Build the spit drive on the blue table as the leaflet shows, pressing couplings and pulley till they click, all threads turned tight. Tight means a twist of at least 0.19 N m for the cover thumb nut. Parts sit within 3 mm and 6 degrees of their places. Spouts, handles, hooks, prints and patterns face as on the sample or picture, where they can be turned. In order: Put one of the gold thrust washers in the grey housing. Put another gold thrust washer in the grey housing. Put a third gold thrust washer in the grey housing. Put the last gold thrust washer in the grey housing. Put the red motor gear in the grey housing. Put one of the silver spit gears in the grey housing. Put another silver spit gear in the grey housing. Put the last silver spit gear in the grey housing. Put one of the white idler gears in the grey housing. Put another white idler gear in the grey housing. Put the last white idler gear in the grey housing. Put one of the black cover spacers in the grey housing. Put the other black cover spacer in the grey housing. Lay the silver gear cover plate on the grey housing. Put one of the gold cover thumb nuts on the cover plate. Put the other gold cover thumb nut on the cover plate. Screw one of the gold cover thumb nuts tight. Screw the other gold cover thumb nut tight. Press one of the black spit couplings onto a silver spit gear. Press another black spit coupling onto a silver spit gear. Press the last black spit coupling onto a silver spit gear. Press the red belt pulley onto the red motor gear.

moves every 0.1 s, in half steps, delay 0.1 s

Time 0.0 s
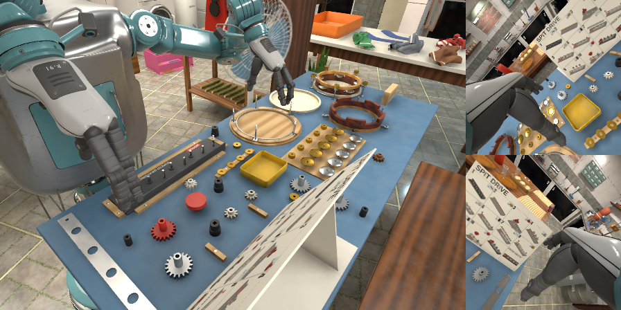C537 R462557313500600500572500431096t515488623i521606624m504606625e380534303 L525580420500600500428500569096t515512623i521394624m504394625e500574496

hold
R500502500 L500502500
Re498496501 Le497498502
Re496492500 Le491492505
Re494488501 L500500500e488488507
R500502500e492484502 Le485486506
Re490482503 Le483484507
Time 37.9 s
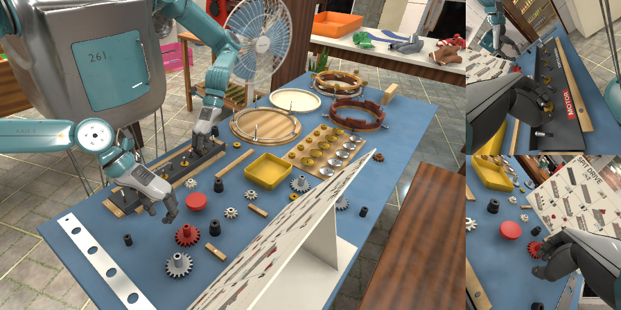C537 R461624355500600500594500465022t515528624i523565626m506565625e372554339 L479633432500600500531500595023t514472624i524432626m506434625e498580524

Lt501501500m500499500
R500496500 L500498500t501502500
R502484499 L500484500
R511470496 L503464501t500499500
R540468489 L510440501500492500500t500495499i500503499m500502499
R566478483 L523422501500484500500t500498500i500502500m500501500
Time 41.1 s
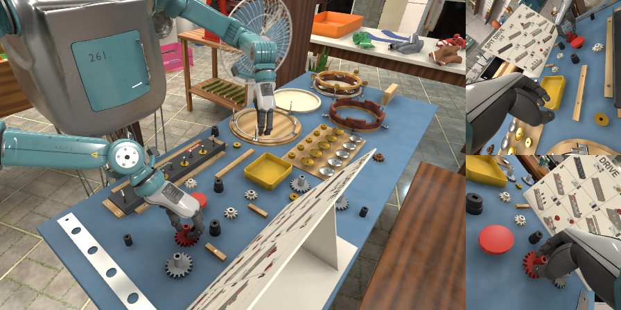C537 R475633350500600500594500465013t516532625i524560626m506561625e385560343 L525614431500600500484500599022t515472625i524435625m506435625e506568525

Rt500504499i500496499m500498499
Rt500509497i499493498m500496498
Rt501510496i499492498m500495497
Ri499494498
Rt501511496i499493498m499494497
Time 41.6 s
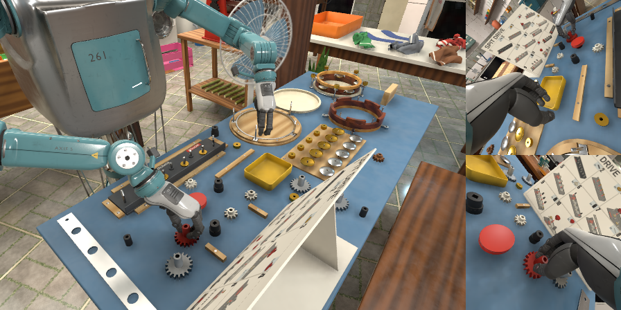C537 R475633350500600500594500465010t515534624i524558625m507560625e385560343 L525614431500600500484500599022t515472625i524435625m506435625e506568525

Rt501512497m499494498
hold
Rt501512496m500494498
Rt501513496
hold
Ri498493498
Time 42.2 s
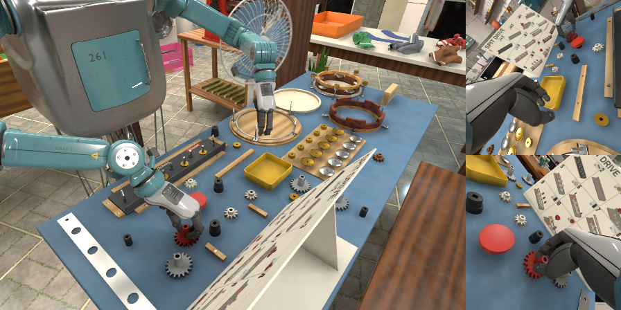C537 R475633350500600500594500465009t515534624i524558625m506559625e385560343 L525614431500600500484500599022t515472625i524435625m506435625e506568525

R500490500t501514496m500493498 L505498493500496500500
R501474502m500493497 L512496477500492500500
R503454517500498500500 L523494452500488500500
R501438543e504474491 L534496423500484500500
R503438570500498500500t502515495i499491497m499493497e513478495 L545500405500480500500
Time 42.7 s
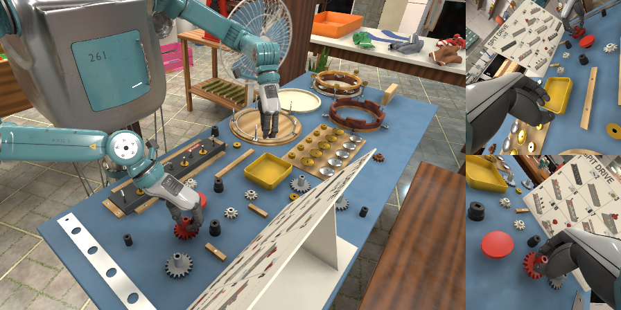C537 R475626353500600500594500465009t515534624i524558626m507559625e385558342 L529613424499600500478500598022t515472625i524435625m506435625e507570519

R505450589500496500500e525490504 L553504403499476498500
R505466603e535504512 L561508405501476497500
R507476609500496500500e546510520 L570514409499476498500
R506484612e552514526 L567526423499476498500
R506488612501496502500e555516533 L555538443499480498500
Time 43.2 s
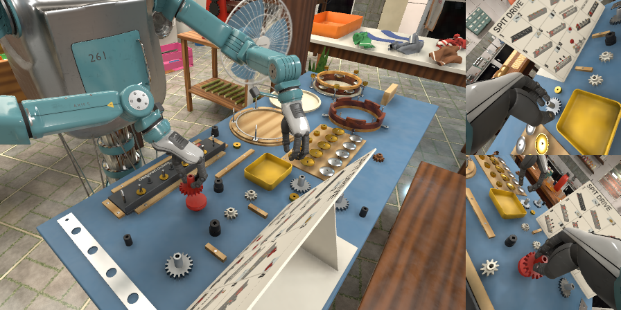C537 R477616378500600500595500468009t516535624i525557626m506559625e392556344 L545616400499600500458500591022t515472625i524435625m506435625e508571491

R504490613e558518538 L536538466499486498500
R505492610500496500500e561520543 L517534486
R505496610e561522550 L505524497
R506498612500496500500e561522559 L501514502
R506502612e561522567
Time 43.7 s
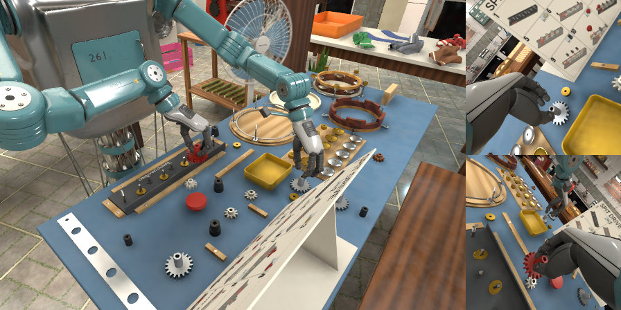C537 R478614410500600500596500471009t516535624i525557626m506559625e411562358 L551624393499600500451500587022t515472625i524435625m506435625e505570477

R505508610500496500500e557522571
R503516595e544522565
R503528570e527522551
R502532540502498499500
R500528516
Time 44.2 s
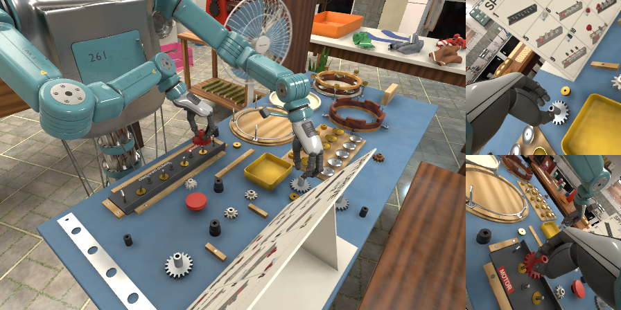C537 R479620431500600500596500473009t516535624i525557626m506559625e420568373 L551624394500600500451500587022t515472625i524435625m506435625e505570477

R499518503
R500510500
hold
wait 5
R499500498 L500502500
R499502498 L500508500
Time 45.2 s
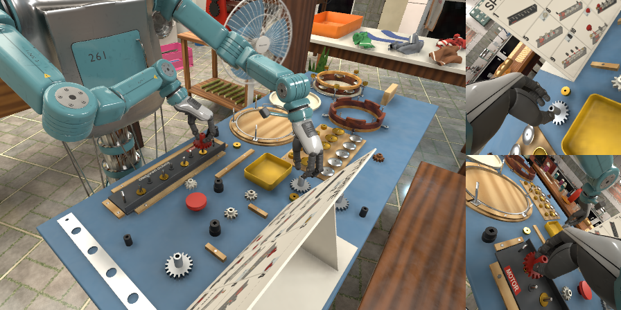C537 R479622432500600500596500473009t516535624i525557626m506559625e420569373 L551624393500600500451500587022t515472625i524435625m506435625e505570477

R499504498 L500512500
R499508498 L500512500
R499510498 L500512500
R500510500500498500500 L500512500
R500508500499496498500t500515495i497491497 L500512500
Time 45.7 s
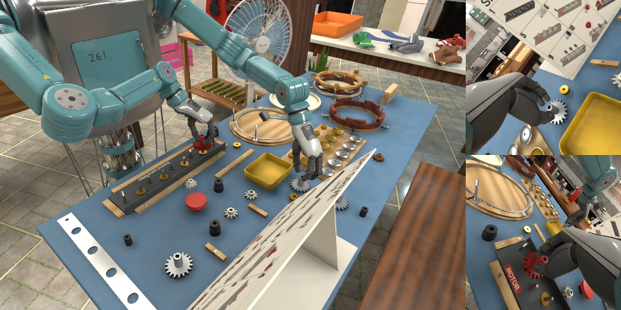C537 R479624431500600500596500474009t516535624i525557626m506559625e419570373 L551627393500600500451500587022t515472625i524435625m506435625e504571477

R499508498501494497500 L500512500
R499510498501494497500 L500512500
R497510499502494499500 L500510500
R498510501502494499500 L500512500
R500510500 L500512500
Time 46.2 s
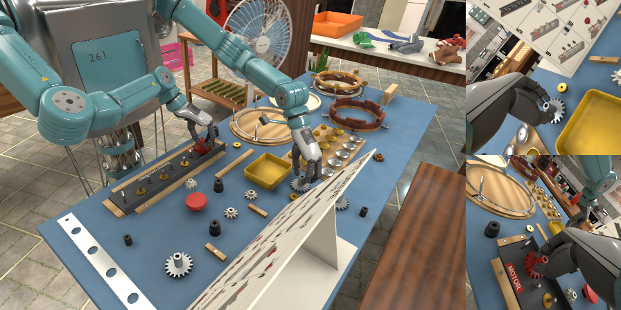C537 R479627431502600501598498479009t515535624i524558626m506559625e417571372 L551630393500600500451500587022t515472625i524435625m506435625e503571476

R500510500500496500500 L499512498
R500510500500494500500 L499510498
R499508498t501508497i499495498m500496498 L500510500t500494500i500504500m500505500
R499504498500500500500t501500500i500500501m500499500 L500508500
R500500500t500499500i500501500m500501500 Lt500494500i500505500m500505500
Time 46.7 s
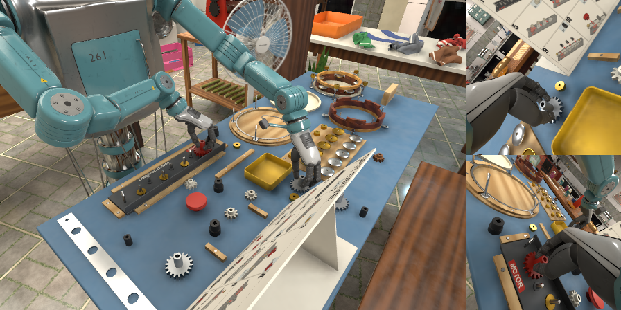C537 R479630431502600501598498482009t516534624i524558626m506559625e417572372 L551633393500600500451500587017t515469625i524437625m506437625e502572474

Rt499499500i500501500m500502500 Lt500494500i500505500m500505500
Rt499498500i500502499m500503500 Lt500499500i500505500m501500500
Rt500498500i500503500m500503500 Lt501496498i499501499m500502499
Rt500497500i499503500m500503500 Lt501490496i499503498m500504497
Rt500499500i499504500m500501500 Lt502484495i498505498m499507497
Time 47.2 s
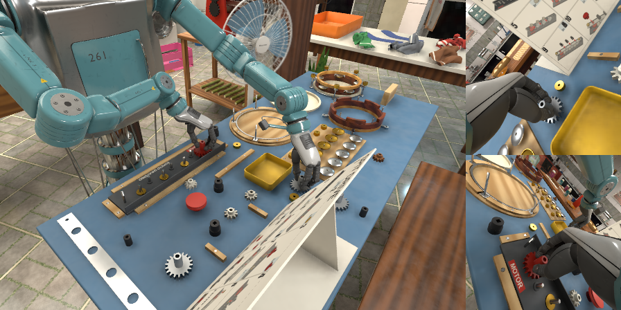C537 R479630431502600501598498482015t515531625i524561626m506562626e417572372 L551633393500600500451500587011t515466625i524440626m507439626e502572474

Ri500502500 Lt501488497i499505499m500505498
Ri500501499 Lt501489497
Li499505498
hold
Rm501500500
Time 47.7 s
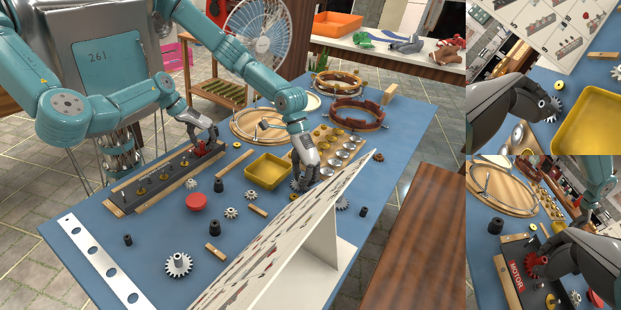C537 R479629431502600501598498482018t515530625i523564625m506564625e417572372 L551633393500600500451500587010t515464624i524440625m507440625e502572474

R500498500
R500484500
R499466498t500498500i500501500m500502500e508480491 L500496500
R499448487e507470480 L498482501500502500500
R498442469e500466468 L492462502500504500500
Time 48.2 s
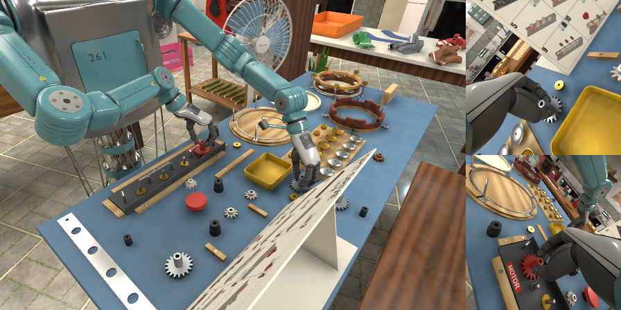C537 R479623430502600501598498482021t515529625i523564625m507565625e418568370 L551632393500600500451500587010t515464624i524440625m507440625e502572475

R496450440e480464449 L467444503500506500500
R494464412e461464435 L438434505500510500500m499506497
R494476396e446466429 L412442506500512500500t501487495i499506498m499507497
R493486391e440468435 L395460509500512500500t501486495i499507498
R495492390498500501500 L388474509500512500500t501485495m500507497
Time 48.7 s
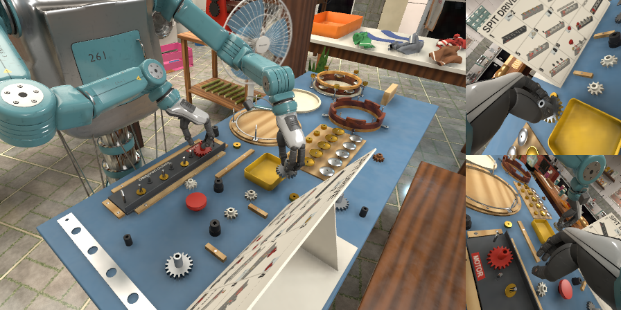C537 R477614408502600501598498482022t515528625i523565625m507565626e407559354 L534618395500600500459501591009t515464624i524440625m506440625e505574487

R494494388 L386480510501512502500t501486495
R492496389 L386486510501512502500m500508497
R493496391 L383490509501514502500
R493498391e447470468 L383492509501514502500
R492500389499502503500 L383494509501512502500
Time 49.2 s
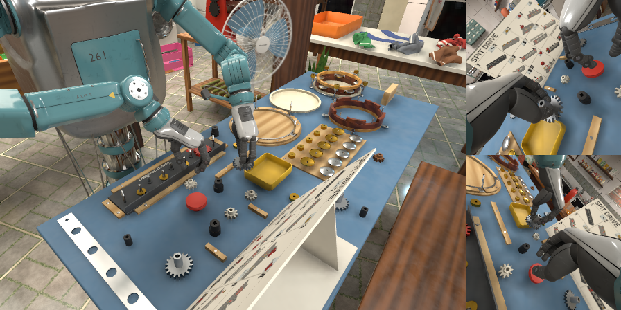C537 R476613379502600501598499482022t515528625i523565625m507565626e391552342 L504614397500600500469500595009t515464624i524440625m507440625e501581492

R494502388 L383496509500512500500e481520495
R495504390 L386498510500512500500
R493506391 L386500510501512502500
R493508391 L385504508501512502500
R493512391 L388506509500514500500
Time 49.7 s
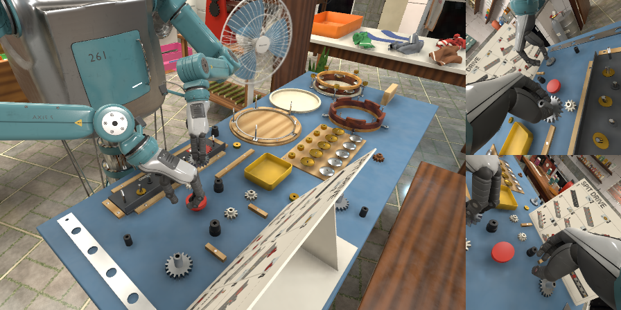C537 R474614350500600500598500481022t515528625i523565625m507565626e381547338 L473614400500600500480500598009t515464624i524440625m507440625e494587489

R495518397 L390512509500512500500
R495528418498500501500e503498501 L413522508501510502500
R496536445 L438532505501508502500
R499534473 L469532502
R499528494 L489526501500502500500
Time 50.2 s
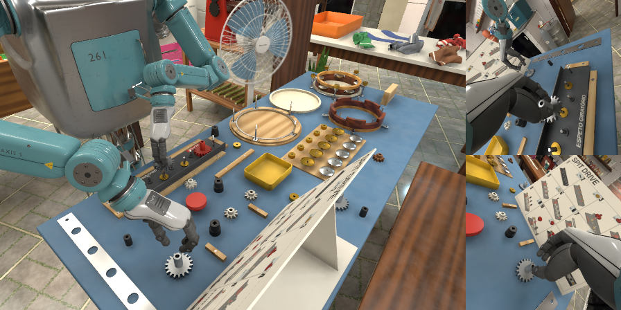C537 R473622331500600500598500481022t515528625i523565625m507565626e381548338 L453621401500600500488500599009t515464624i524440625m507440625e485593487

R501514502 L498516501
R501508502
hold
L502500499
hold
hold
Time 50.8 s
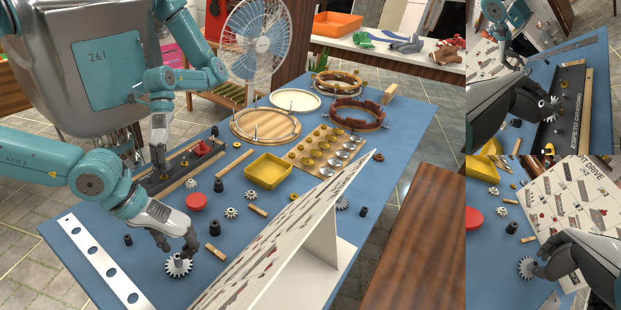C537 R473624332500600500598500481022t515528625i523565625m507565626e382549339 L453623401500600500488500599009t515464624i524440625m507440625e485593488

hold
R499502498
R499506498 L500500500
R500510500 L500504500
R500512500 L500506500
R500512500 L500508500
R500512500 L500510500497500499500
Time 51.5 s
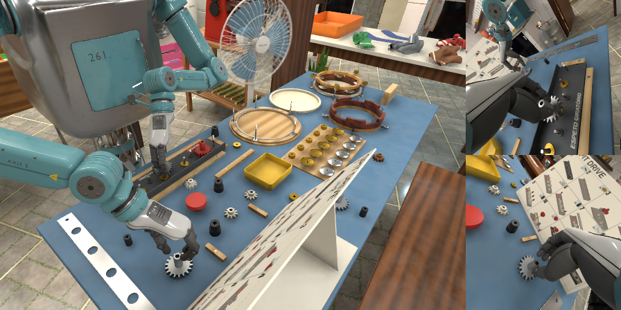C537 R473626331500600500598500481022t515528625i523565625m507565626e382550339 L453624401500600500488500599009t515464624i524440625m507440625e485593488

R500512500 L498510501497498499500
R500512500 L499508503497498499500
R500512500 L499508503
R499512498 L498510501497500499500
R499510498 L500510500497498499500
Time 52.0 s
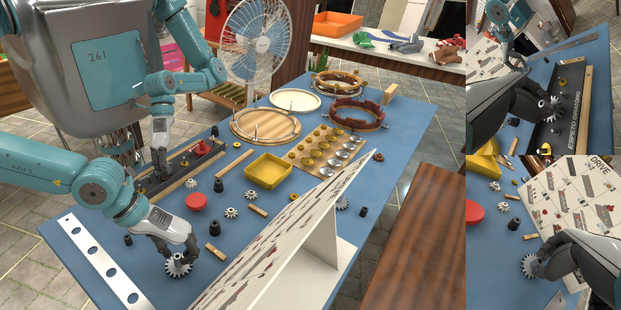C537 R473629331500600500598500481022t515528625i523565625m507565626e383552340 L453627402500600498487502599009t515464624i524440625m507440625e484594490

R500510500 L500510500
R500512500 L500510500
R500512500 L500510500e503500498
R500510500t500506500i500496500m500494500 L500508500t500493498i499504499m500504498e503500498
R500508500 Lt500499500i500501500m500501500e502498499
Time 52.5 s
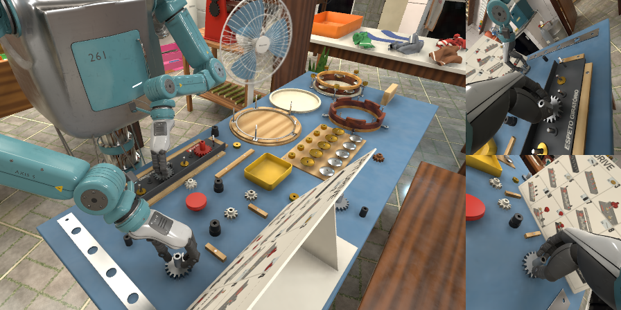C537 R473632331500600500598500481021t515528625i523565625m507565626e384554340 L453630402501600497486503599009t515464624i524440625m507440625e484595491

Rt500506500i500496500m500494500 Lt500501500i500499500m500499500
Rt500505500i500495500m500499500 Lt500501500i500498500m500498500
Rt500500499 Lt500502500i500497500m500498500
Rt500506498i500498499m500496498 Lm500498500
Rt501511496i499497498m499493497
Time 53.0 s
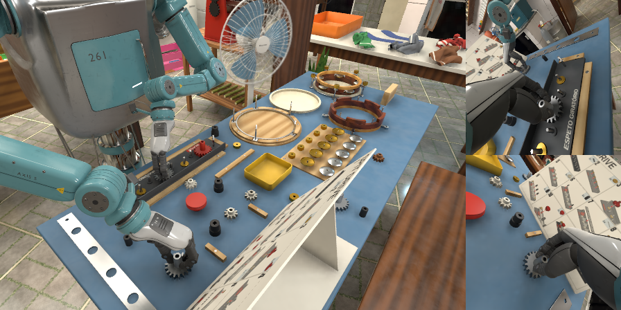C537 R473633331500600500598500481012t515533625i524560626m507561626e384554341 L453630401501600497486503599015t515467625i524437625m507437626e484595491

Rt501512496i499497498 Lt500502500i500501500
Rt501511497 Li500501500
Ri499496499 Lt500502500
hold
hold
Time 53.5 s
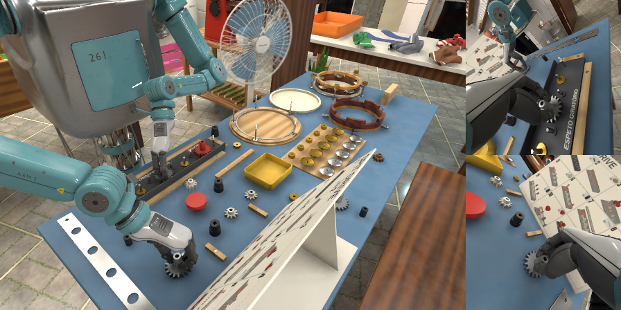C537 R473633331500600500598500481010t515535624i524560625m506559625e384554341 L453630401501600497486503599017t515469625i524437626m507436626e484595491

hold
R498486501500498500500 L500486500
R494470506500496500500 L500470500t501502500i499498500m500499500
R476454523500490500500i499494498 L504448500m500498500
R456450544500486500500i499495498e448466481 L514434501502502499500i500498500
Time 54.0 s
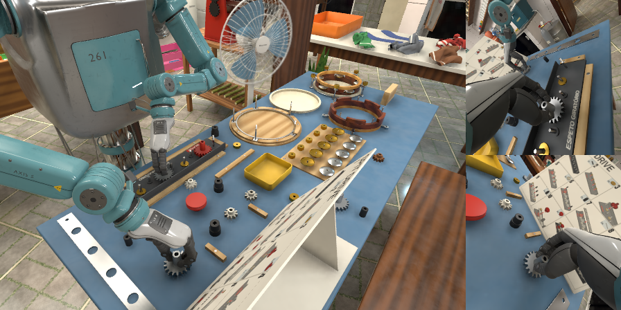C537 R472629332500600500599500483010t515535624i523561625m506560625e380551339 L453626401501600497486503599019t515470625i524436626m507436626e485594489

R441456559500484500500t500511496i499494498m500494497e437468483 L540438502t500501500
R436466569500482500500t500513496i499494498m500493497 L568454503503500501500
R435472576501480502500t501514495i499493498m500492497 L587474503
R438474581503480501500 L592486503503500501500
R441480586503482501500 L581496505
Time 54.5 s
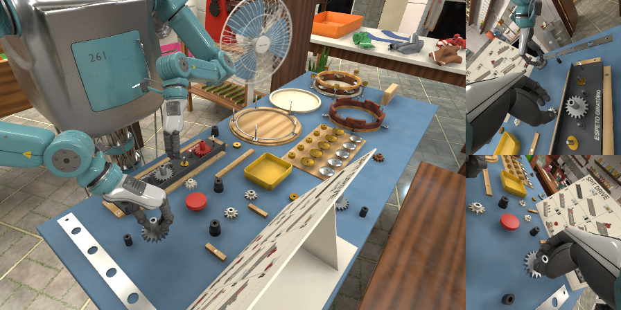C537 R456619349500600499600500499009t515536624i524560625m506559625e364546336 L468614402501600499487501599022t515472625i524435626m507434626e495586491

R445482589501482502500 L566500504
R454484593500482500500 L545504502501500502500
R462486595500480500500e491498500 L526504501
R471492599501480502500 L512504500
R478502595501482502500 L504504500
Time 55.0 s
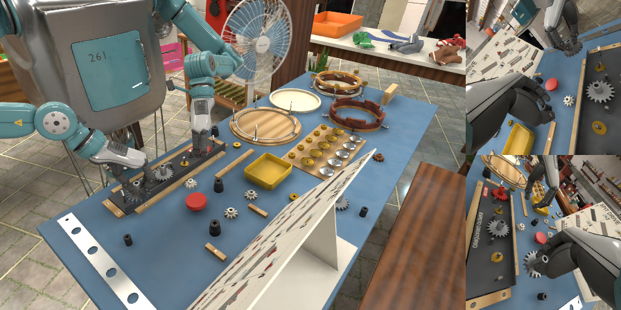C537 R444615373500600499599500516009t515536624i524560625m506559626e359546337 L481614403499600500487500599022t515472625i524435626m507434626e499583495

R480522571503486501500
R483534542502490499500
R488534519500494500500
R496524505
R500514500
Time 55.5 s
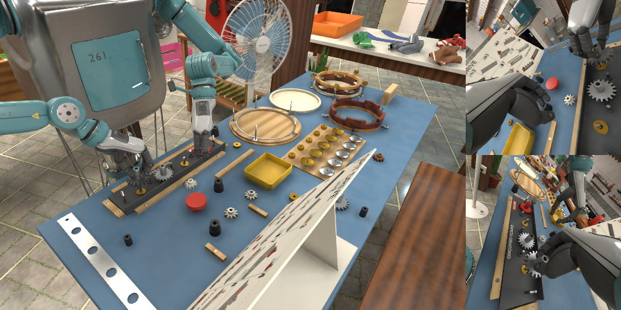C537 R440621386500600500597500525009t515536624i524560625m506559626e360552338 L481614403500600500487500599022t515472625i524435626m507434626e498584495

R500506500
hold
hold
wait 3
R502500499
R501502497
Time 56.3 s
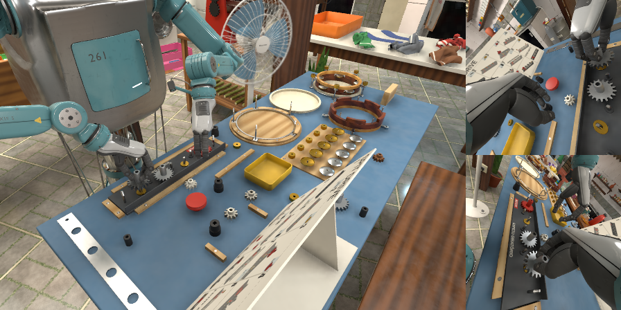C537 R440623386500600500597500525009t515536624i524560625m506559626e360553338 L481614403500600500487500599022t515472625i524435626m507434626e498584495

R501504497t500513495i499492497
R499506498
R500508500
R500510500501498497500
R500510500
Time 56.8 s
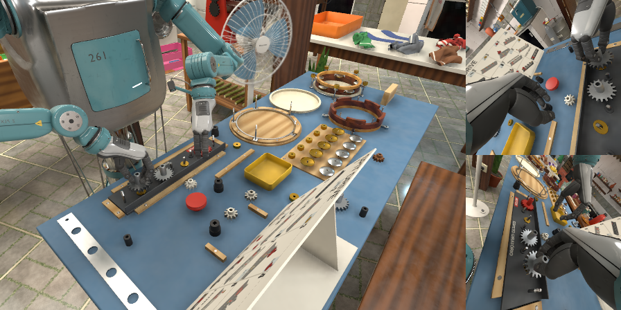C537 R440625385501600500597499526009t515535624i524559625m506559625e360554338 L481614403500600500487500599022t515472625i524435626m507434626e498584495

R498510501499500498500
R498510501499500498500
R500510500
R500508500499500498500
R498508501499498498500
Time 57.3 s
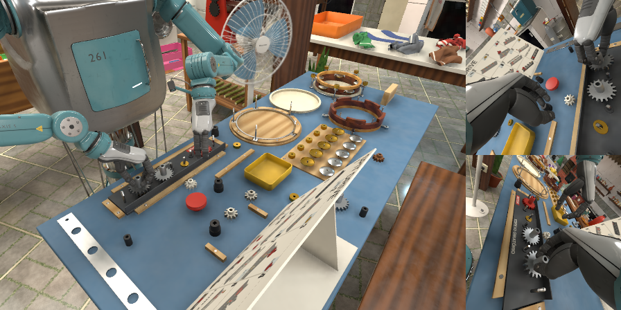C537 R440627385502600499596498526009t515535624i524559625m506559625e360555339 L481614403500600500487500599022t515472625i524435626m507434626e498584495

R500508500
R500510500
R500508500t500507498i499497499m500496498
R500504500500502500500t501500500i500499500m500499500
Rt500499500i500501500m500501500
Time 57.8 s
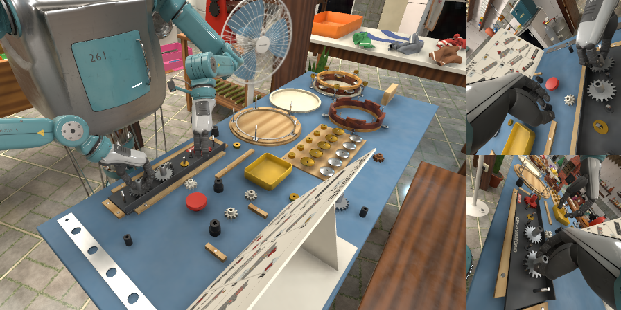C537 R440630386503600499596498527010t515534624i524560625m506560626e360557339 L481614403500600500487500599022t515472625i524435626m507434626e498584495

Rt500499500i500502500m500502500
Rt500499500i500502500m500503500
Ri500502500
hold
Ri500499500
Rt500499500i500499500m500501500
R500498500t500498500i499500500 L503500501
R500486500i500501500 L515498498500496500500
R502470499t500497500i500503500m500502499 L534496495500492500500
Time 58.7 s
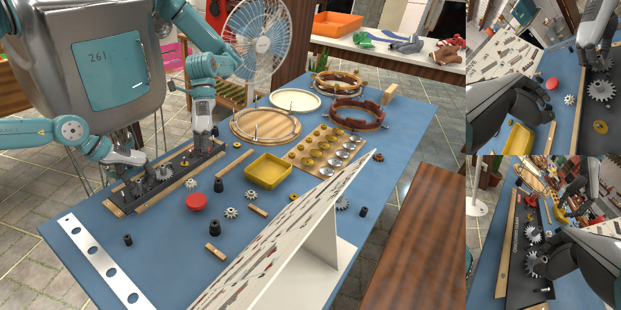C537 R440629386502600499596498526016t515531624i524562625m506564626e359556339 L482614403500600500487500599022t515472625i524435626m507434626e499583495

R506450494 L560494491500484500500
R515436487501500502500 L581496489500478500500
R538440469e524452486 L593498486500474500500
R558454453502500503500 L600498485500472500500
R562472451 L604500485499472498500
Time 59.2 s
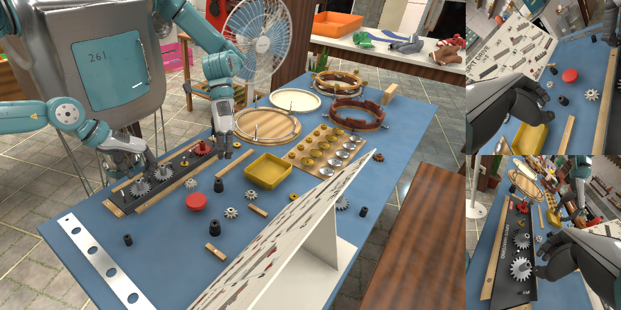C537 R445616381502600499596498526021t515529624i524565625m506565625e364546336 L501613400499600500470500595022t515472625i524435626m507434626e501580494

R552486459 L604502485499472498500
R535498473498500501500 L602500486499470498500
R521504484 L601502484500470500500
R509504492 L603504483500472500500e512476465
R504504495500500500500 L604506485501472497500
